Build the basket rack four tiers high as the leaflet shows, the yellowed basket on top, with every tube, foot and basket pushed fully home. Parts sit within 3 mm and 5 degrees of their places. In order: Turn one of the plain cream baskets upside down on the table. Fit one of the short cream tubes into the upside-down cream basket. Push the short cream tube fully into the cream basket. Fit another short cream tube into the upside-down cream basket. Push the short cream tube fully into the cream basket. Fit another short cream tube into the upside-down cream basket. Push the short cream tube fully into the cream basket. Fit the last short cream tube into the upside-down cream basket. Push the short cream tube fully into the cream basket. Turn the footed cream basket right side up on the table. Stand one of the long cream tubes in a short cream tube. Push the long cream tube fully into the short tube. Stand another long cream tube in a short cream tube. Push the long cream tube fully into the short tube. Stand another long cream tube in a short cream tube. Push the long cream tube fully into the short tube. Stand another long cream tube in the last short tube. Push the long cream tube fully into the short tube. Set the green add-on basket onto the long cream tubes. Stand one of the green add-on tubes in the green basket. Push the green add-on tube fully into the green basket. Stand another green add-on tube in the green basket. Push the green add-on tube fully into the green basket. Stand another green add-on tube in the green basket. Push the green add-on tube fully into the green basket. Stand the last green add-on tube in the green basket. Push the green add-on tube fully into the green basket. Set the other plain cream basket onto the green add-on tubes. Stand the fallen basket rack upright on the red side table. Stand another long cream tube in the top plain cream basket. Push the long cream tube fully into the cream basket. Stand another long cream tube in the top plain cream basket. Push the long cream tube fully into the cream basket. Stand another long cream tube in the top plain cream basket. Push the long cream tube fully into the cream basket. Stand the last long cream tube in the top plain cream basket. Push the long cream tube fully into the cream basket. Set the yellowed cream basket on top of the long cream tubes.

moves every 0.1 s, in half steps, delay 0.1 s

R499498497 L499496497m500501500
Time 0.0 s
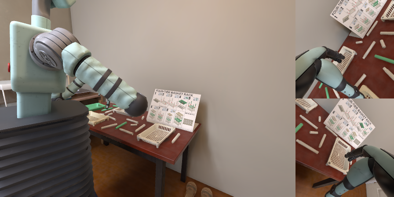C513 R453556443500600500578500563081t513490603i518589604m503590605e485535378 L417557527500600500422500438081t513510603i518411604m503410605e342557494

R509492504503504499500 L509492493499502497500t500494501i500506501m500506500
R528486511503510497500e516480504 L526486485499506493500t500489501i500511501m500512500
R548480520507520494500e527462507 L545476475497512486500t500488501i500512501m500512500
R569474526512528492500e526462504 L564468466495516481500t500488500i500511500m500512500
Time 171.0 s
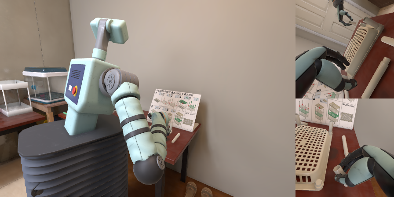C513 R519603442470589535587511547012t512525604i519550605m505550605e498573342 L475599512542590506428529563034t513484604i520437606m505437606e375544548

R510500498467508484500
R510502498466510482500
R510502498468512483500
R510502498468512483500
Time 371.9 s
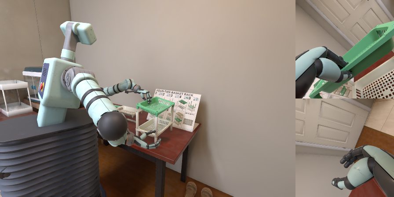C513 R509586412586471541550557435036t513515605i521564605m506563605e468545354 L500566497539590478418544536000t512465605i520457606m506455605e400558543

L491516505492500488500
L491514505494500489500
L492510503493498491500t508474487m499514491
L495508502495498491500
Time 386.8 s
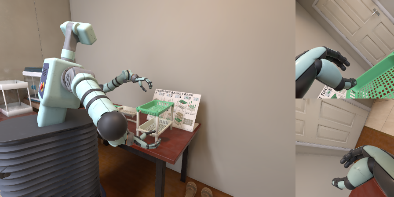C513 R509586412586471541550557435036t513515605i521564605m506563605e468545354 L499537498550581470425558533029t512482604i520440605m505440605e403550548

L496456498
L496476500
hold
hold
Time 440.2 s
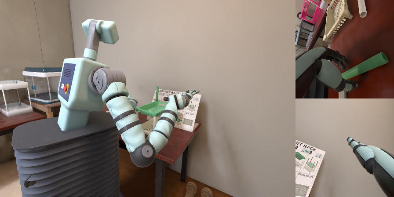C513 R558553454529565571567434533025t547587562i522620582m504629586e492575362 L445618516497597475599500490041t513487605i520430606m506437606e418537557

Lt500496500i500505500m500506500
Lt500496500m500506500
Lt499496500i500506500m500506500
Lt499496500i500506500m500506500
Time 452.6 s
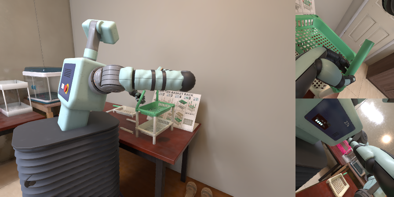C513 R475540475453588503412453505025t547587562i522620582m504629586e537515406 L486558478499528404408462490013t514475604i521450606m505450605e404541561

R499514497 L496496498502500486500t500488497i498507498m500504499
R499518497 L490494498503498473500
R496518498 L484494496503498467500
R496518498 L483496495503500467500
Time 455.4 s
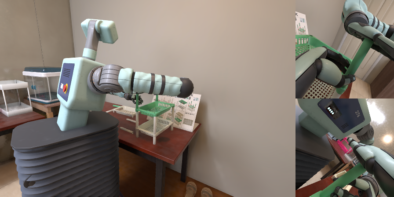C513 R476556475452588503412452504025t547587562i522620582m504629586e536523406 L482561478512529405401504489012t515474604i521449606m505450605e394549559

R499518493
R503516497
R508518506
R502518512 L502502501
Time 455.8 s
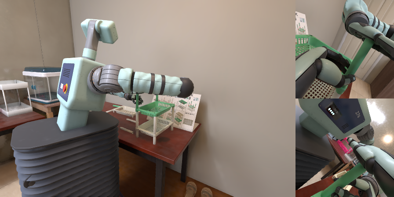C513 R476556474453588503412453504025t547587562i522620582m504629586e536523405 L482561478512529405401504489012t515474604i521449606m505450605e394549559

R492516510 Lt497485495i498510496
R488518502
R491518496
R498518495
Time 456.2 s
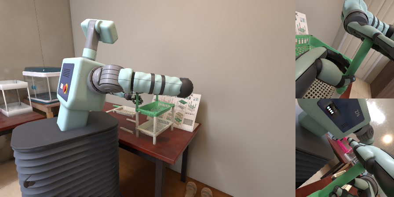C513 R475556476453588503412452504025t547587562i522620582m504629586e536523407 L482561478512529405401503489012t514475604i521450606m505450605e394549559

R503516497
hold
hold
L501498498500500500500
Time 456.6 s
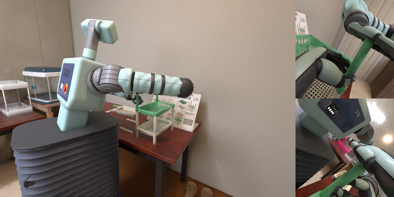C513 R476556475453588503412453505025t547587562i522620582m504629586e536523406 L482561478512529405401504489012t514475604i521450605m505451605e394549559

hold
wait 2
L501498498
hold
hold
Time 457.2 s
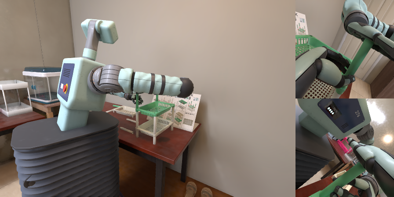C513 R476556475453588503412453505025t547587562i522620582m504629586e536523406 L482561478512529405401504489012t513474604i521450605m505450605e394549559

hold
R498514499 Lt497486495i498509497m500505499
R502502501500502506500 Lt499493498i499504499m500502499
R508484501499504508500 Lt501500500i500499500m500500499
R518462499502510512500 Lt500501500m500499500
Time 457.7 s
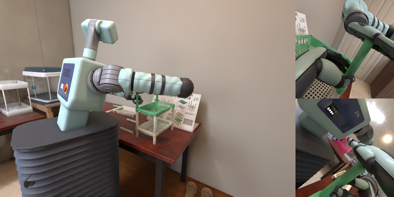C513 R476555475452587503413451506025t547587562i522620582m504629586e536523405 L482561478512529405401503489013t514475604i521449606m505450605e394549559

R527446498505514513500 Lt499501500i500498500m500498500
R533452494508518516500 Lt499502500i500498500m500497500
R540464493509522521500 Lt499503500i500497500m500496500
R541476491508524523500 Lt499508500i500490500m500490501
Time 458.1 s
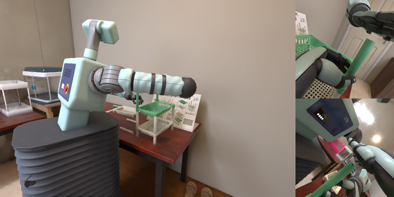C513 R482546475445583511418444512025t547587562i522620582m504629586e536522399 L482561478512529405401503489017t514477605i521447606m505448605e394549559

R540484488508524523500 L498498499t499513500i500486500m500486501
R535490484511526522500 L498494514497500501500t499516500i499483500m500483500
R529492482511526522500 L498488532494498504500i499487500m500486500
R524498478509526521500 L500476541489494506500
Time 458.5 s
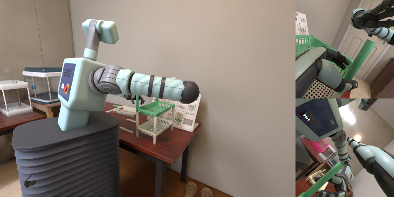C513 R491542474436571528432430522025t547587562i522620582m504629586e535524386 L482561479511529405401503489043t513489605i521433606m505434606e393547560

R521504476509526521500 L501462546482490506500
R516508472510524524500 L504454538476488510500
R513510469510524524500 L509450532471486512500
R508516464509526521500 L511450526469486511500
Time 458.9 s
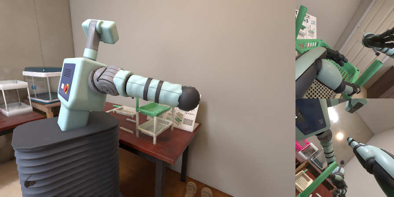C513 R496542469432557546450418528025t547587562i522620582m504629586e530528373 L483553489517517403402495482058t512496605i520426606m505425606e388544562

R503520462509526521500 L512450524469484511500
R497524460511524522500 L511454526469484513500
R494528456511524522500 L507458529467484512500
R491534453509524521500 L507460531468484510500
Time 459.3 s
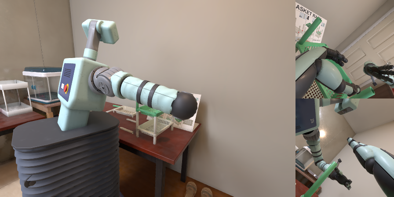C513 R497546461435542563470409530025t547587562i522620582m504629586e523531360 L486542496527497404405481474058t512496605i520426606m505425606e386540563

R486536451509524521500 L506462533469484511500
R480540449511522522500 L507464535468484510500
R479540450509522519500 L506466537468486510500
R483532463505516515500 L504470538468486510500
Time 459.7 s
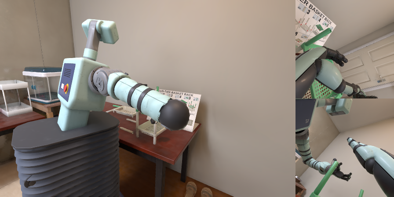C513 R495554451442527577491404527025t547587562i522620582m504629586e513535348 L488533504540477411411466469058t512496605i520426606m505425606e383534565

R487520475502508510500 L503472540468484510500
R492508488502504505500 L502474542468484510500
L500476543466484508500
L497478544466484508500
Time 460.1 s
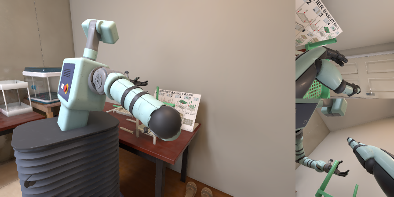C513 R493559445448520583502403524025t547587562i522620582m504629586e507537343 L490526515553458427419449471058t512496605i520426606m505425606e379530566

L497482544466486508500
L496484546466486508500
L494484547466484508500
L492486546467484506500
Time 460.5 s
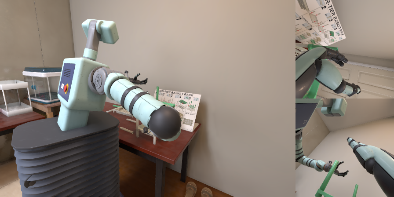C513 R493559445448520583502403524025t547587562i522620582m504629586e507537343 L490523524562446443425439476058t512496605i520426606m505425606e376529566

L489490547467484506500
L488494549467484506500
L486496550467484506500
L484496550466484503500
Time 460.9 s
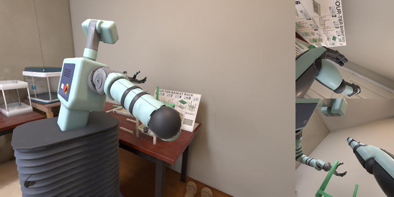C513 R493559445448520583502403524025t547587562i522620582m504629586e507537343 L488521536571438466431430484058t512496605i520426606m505425606e371528565

L481498551466484503500
L481500551466484503500
L479502550466484503500
L476506548466484503500
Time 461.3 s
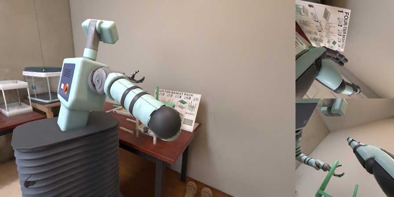C513 R493559445448520583502403524025t547587562i522620582m504629586e507537343 L485521548575435491434425495058t512496605i520426606m505425606e365527564

L474508548467484501500
L471510549467482501500e476510490
L469512548467482501500e476506490
L468514547468482500500
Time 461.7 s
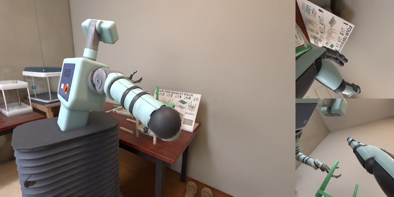C513 R493559445448520583502403524025t547587562i522620582m504629586e507537343 L479523560576438518436424507058t512496605i520426606m505425606e359527562

L466514546468482500500
L462516545468482500500
L460518544468482498500
L458520543467480497500
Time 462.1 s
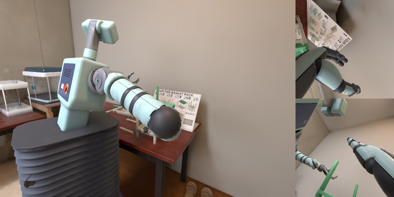C513 R493559445448520583502403524025t547587562i522620582m504629586e507537343 L472527572572445542434426517058t512496605i520426606m505425606e353526559

L460520540468482498500
L474512522483488499500
hold
L498496499
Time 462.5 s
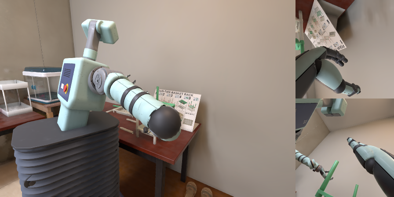C513 R493559445448520583502403524025t547587562i522620582m504629586e507537343 L464532580565455561431431523058t512496605i520426606m505425606e347526557

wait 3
R499498497
hold
hold
L477508514486492498500
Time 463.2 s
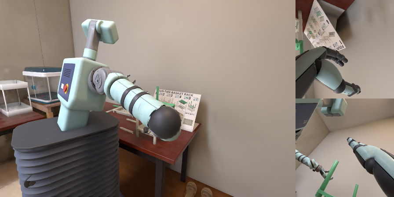C513 R493559445448520583502403524025t547587562i522620582m504629586e507537343 L464532580565455561431431523058t512496605i520426606m505425606e347526557

R498498499 L457520532472484495500
L448526537469480496500
L448528537469480496500
L447528534470480494500
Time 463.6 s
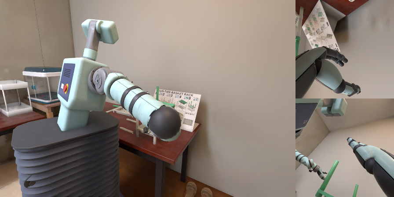C513 R493560445448520583502403524025t547587562i522620582m504629586e507537343 L453538589555469578426439528058t512496605i520426606m505425606e341525553

L444528531470478494500
L442528530470476494500
L441530528470476494500
L439532527471478492500
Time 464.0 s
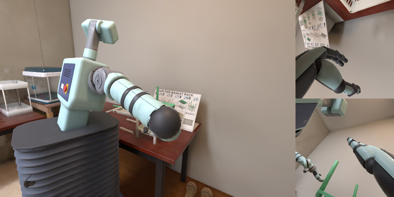C513 R493560445448520583502403524025t547587562i522620582m504629586e507537343 L442545595542484590419448528058t512496605i520426606m505425606e336526549

L438532524471478492500
L435530521473476493500
L434530518473474491500
L435532516473474491500
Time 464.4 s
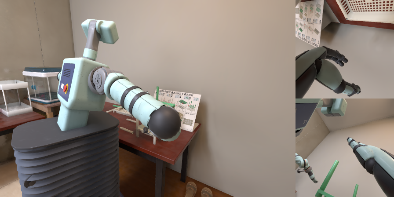C513 R493560445448520583502403524025t547587562i522620582m504629586e507537343 L427553601525503597412459524058t512496605i520426606m505425606e329527543

L433532516473476491500
L432532513474476489500
L431532510476474490500
L430532508476474490500
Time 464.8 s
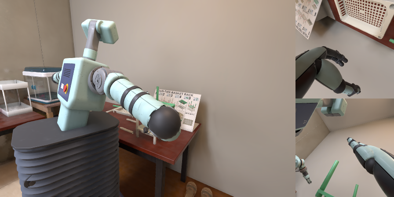C513 R493560445448520583502403524025t547587562i522620582m504629586e507537343 L412562604508522597406470514058t512496605i520426606m505425606e323529536

L430530506476474490500
L429530505477472488500
L428530503477472488500
L426530500479472489500
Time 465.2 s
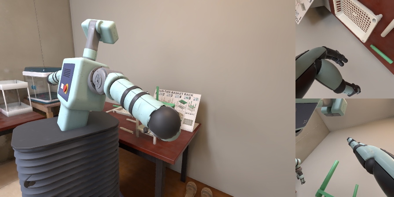C513 R493560445448520583502403524025t547587562i522620582m504629586e507538343 L396570605491540591402480499058t512496605i520426606m505425606e318530528

L427528498479472489500
L428528496479472487500
L426526495481470488500
L427526494481470488500
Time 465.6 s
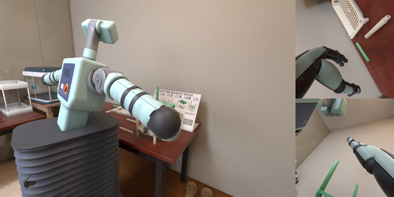C513 R493560445448520583502403524025t547587562i522620582m504629586e507538343 L379578605477555580403488481058t512496605i520426606m505425606e314531521

L428526490482470486500
L427524489482470486500
L427522487484470487500
L428522485484470487500
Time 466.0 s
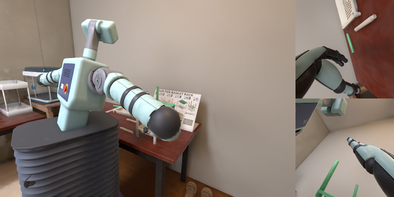C513 R493560445448520583502403524025t547587562i522620582m504629586e507538343 L361585602466570563410494458058t512496605i520426606m505425606e310530511

L428520485484470487500
L429518484486468488500
L430518482486468486500
L430518482489468485500
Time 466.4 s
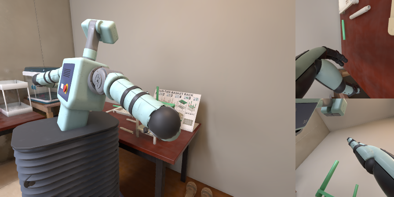C513 R493560445448520583502403524025t547587562i522620582m504629586e507538343 L347590598462579547420497440058t512496605i520426606m505425606e308530507

L430516480489468485500
L431514478488468486500
L432514476488468486500
L434512477491468485500
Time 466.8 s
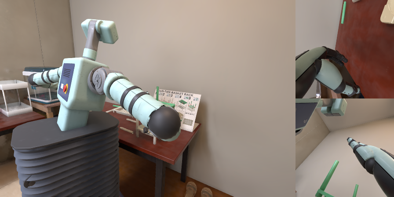C513 R493560445448520583502403524025t547587562i522620582m504629586e507538343 L330595592462588528439499421058t512496605i520426606m505425606e306528499

L434512477493468486500
L435512475493466486500
L436514476493466484500
L441516476495470485500
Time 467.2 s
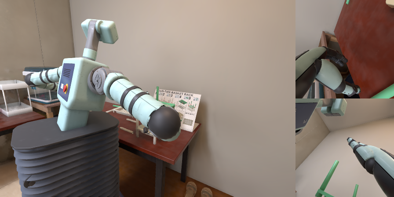C513 R493560445448520583502403524025t547587562i522620582m504629586e507538343 L316598587468594514461501408058t512496605i520426606m505425606e305528494

L447520476495472487500
L457528482496476490500
L467536486499482493500
L480530492500490496500
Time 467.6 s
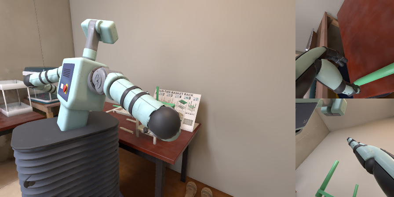C513 R493560445448520583502403524025t547587562i522620582m504629586e507538343 L307604583474596507477501403058t512496605i520426606m505425606e306529492

L492520494498496499500e505522498
L497508497
L498500499500498500500
hold
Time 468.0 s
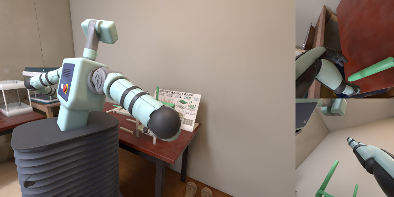C513 R493560445448520583502403524025t547587562i522620582m504629586e507538343 L305608582475597505480500402058t512496605i520426606m505425606e307534491

hold
L498510499t500498500m500503500
L498522499500502500500t500495500i500503500m500505500
L499528502
